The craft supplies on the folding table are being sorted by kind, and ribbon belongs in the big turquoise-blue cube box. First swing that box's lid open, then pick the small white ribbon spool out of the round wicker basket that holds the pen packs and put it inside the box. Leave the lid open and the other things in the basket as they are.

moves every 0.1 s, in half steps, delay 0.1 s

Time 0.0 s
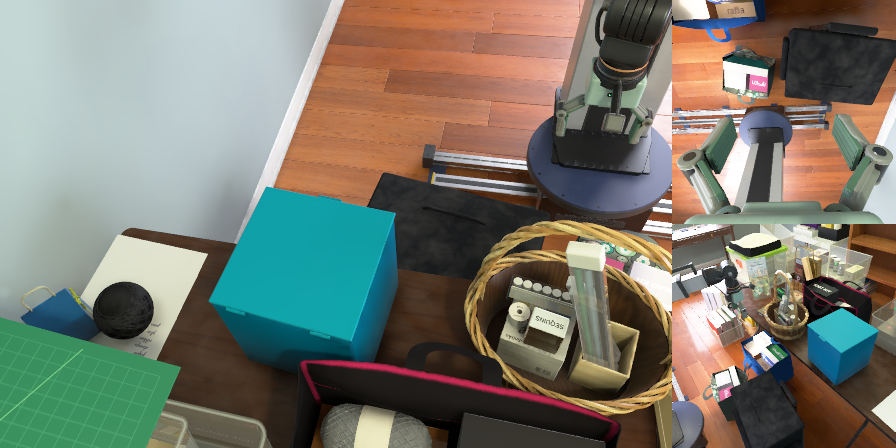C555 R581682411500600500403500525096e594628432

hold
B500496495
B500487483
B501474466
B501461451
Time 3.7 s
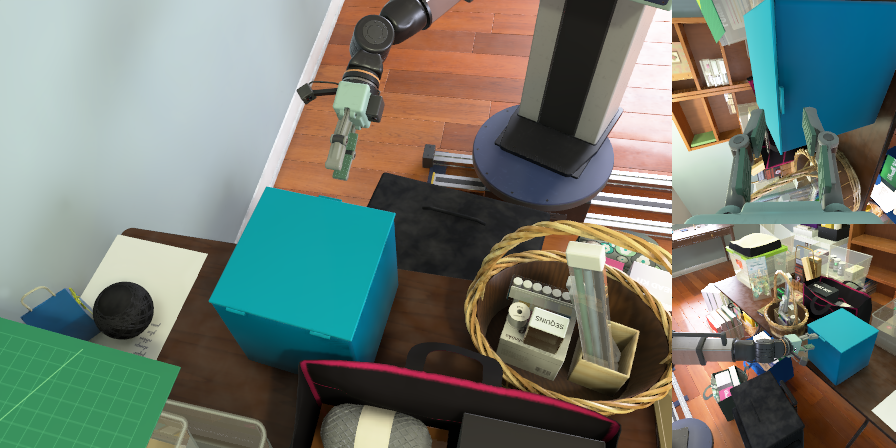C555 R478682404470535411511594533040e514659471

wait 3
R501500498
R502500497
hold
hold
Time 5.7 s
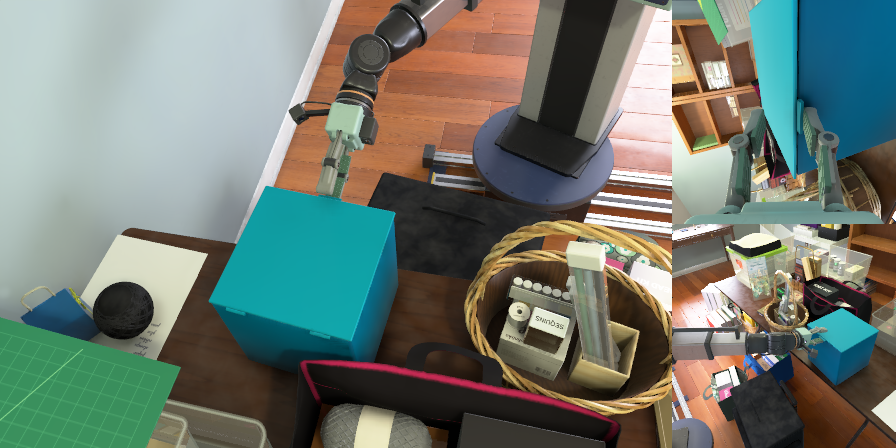C555 R475679392470535411511594533041e510656459

R489422466504500501500
R484410448508500498500
R477400434513502494500
R476394428516500494500
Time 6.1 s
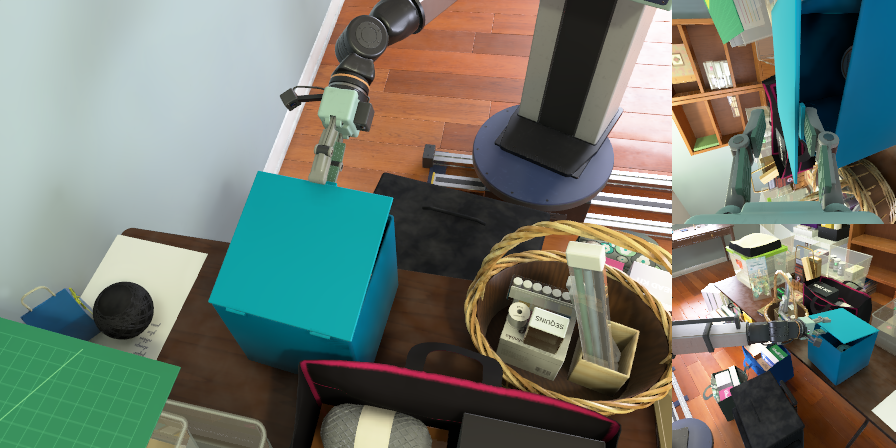C555 R473666386470538412512593536040e507642451

R474394424516500494500
R474398424518500495500
R472408416518500495500
R469416409518500495500
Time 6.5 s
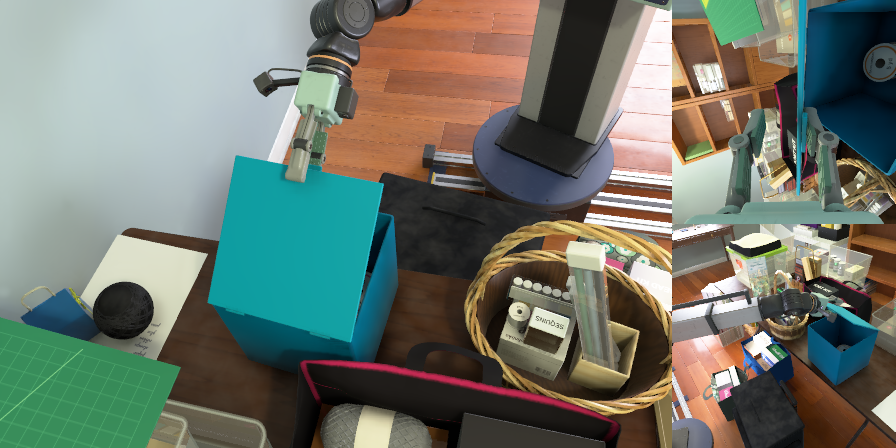C555 R469650375471546416515589544040e502626440

R468426401518500495500
R465436395517500492500
R464450389517500492500
R462462385518500495500
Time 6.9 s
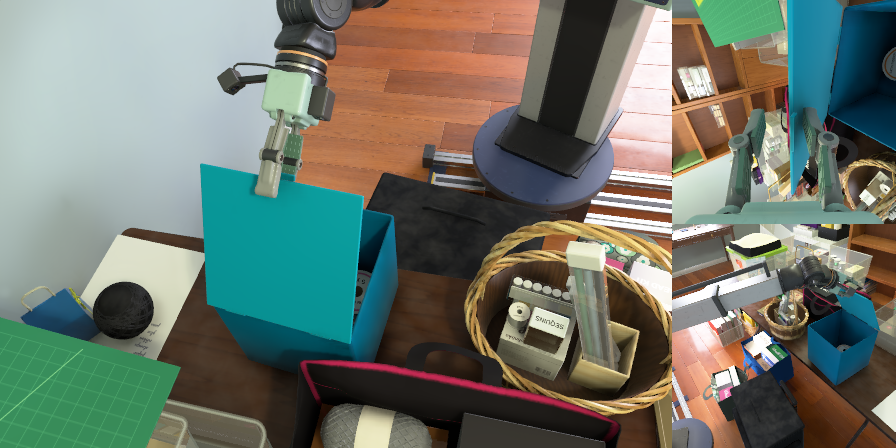C555 R462635356474557423519582554040e492606416

R461476382518500495500
R461488382518500495500
R463500391516500494500
R466508403513500494500
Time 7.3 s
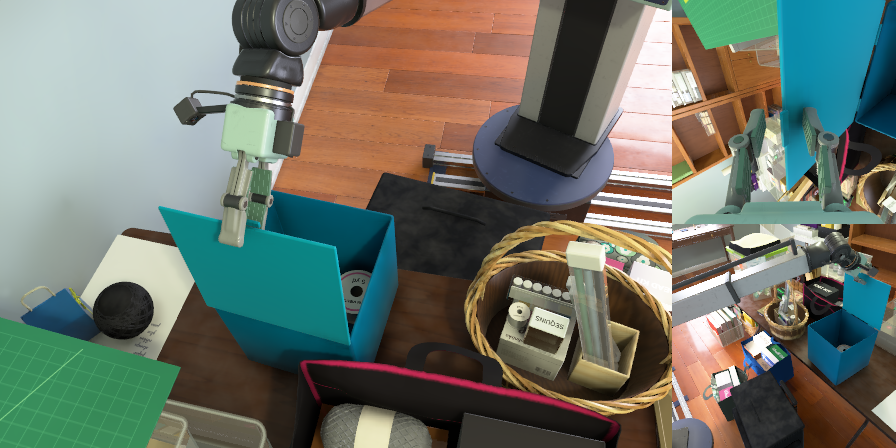C555 R455631336476566429521575563040e483598393

R473514422512500496500
R481514442
R489510466506500499500
R496504485
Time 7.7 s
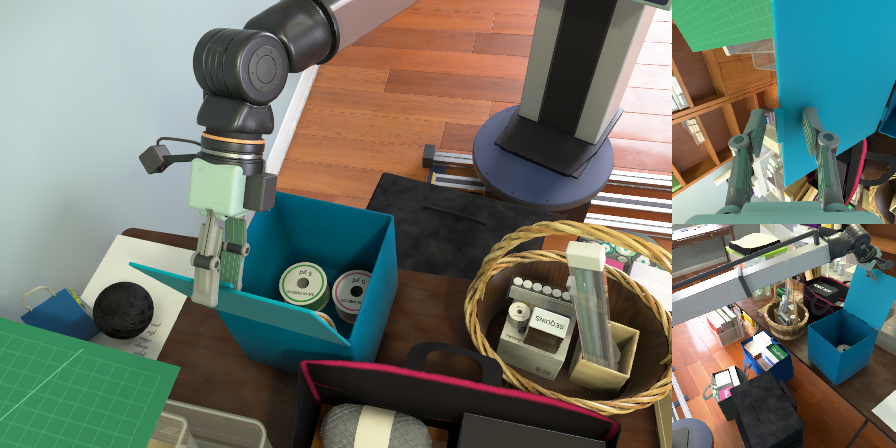C555 R451633323477572434523570568040e479598379

hold
hold
R509474523502496504500
R518450548504490508500
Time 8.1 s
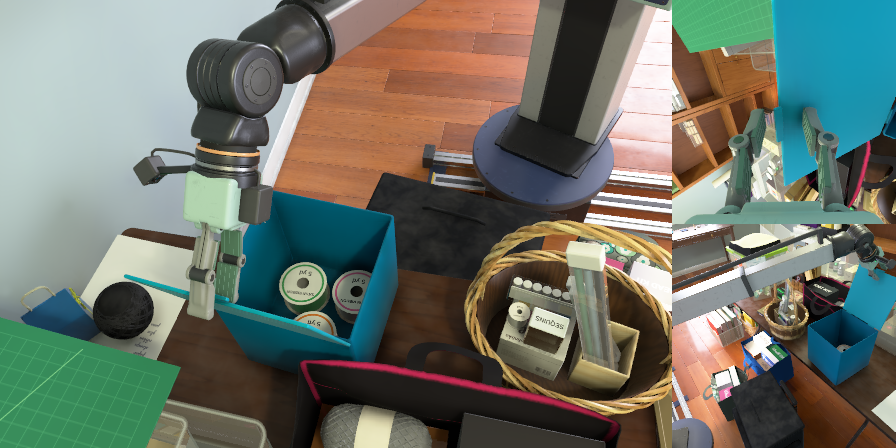C555 R451633322477572435523569568040e479597379

R537436578507482514500
R557448591509474518500
R580484590510470521500
R596518583512468522500
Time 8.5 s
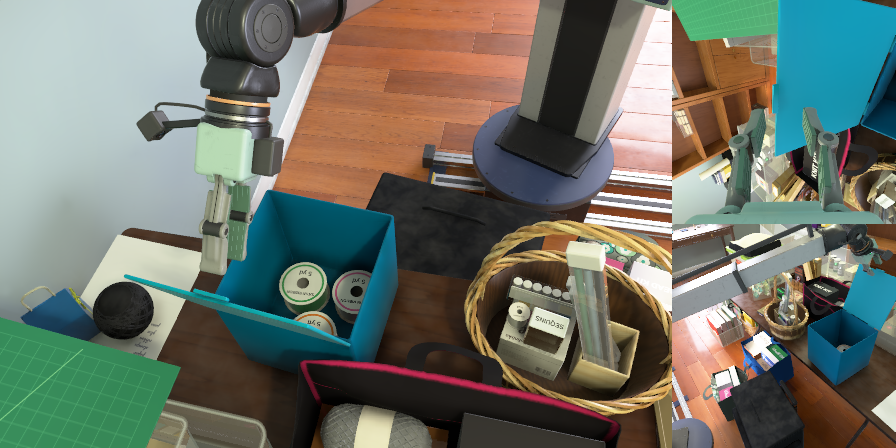C555 R458624334479573435509568573040e486589392

R605544577513468523500
R607554574512468525500
R607556574512468525500
R608558572513468523500
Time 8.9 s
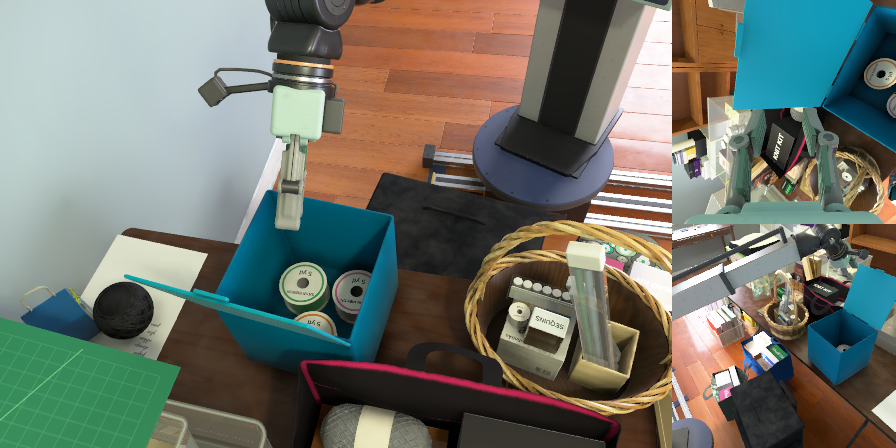C555 R475631348480575437486562577040e503596405

R606558571513468523500
R606558571513468523500
R608556572513468523500
R607556574513468523500
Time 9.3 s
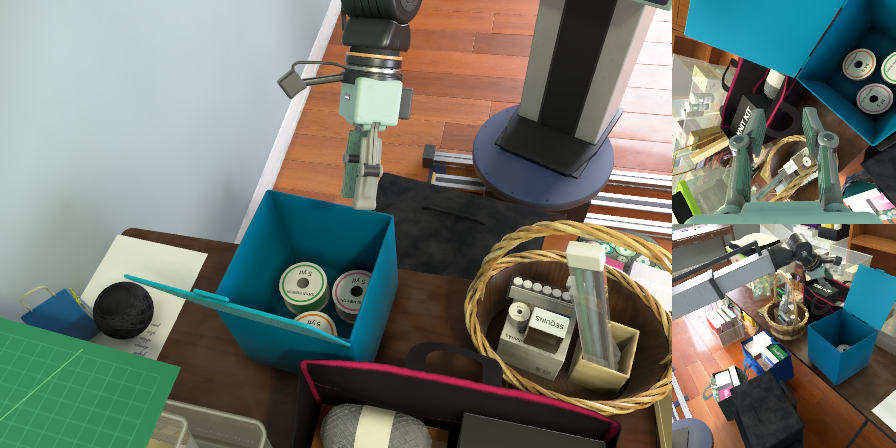C555 R492640359481576438465553577040e516602414

R607558574513468523500
R609558571513466523500
R611562565513466523500
R612564556515464524500
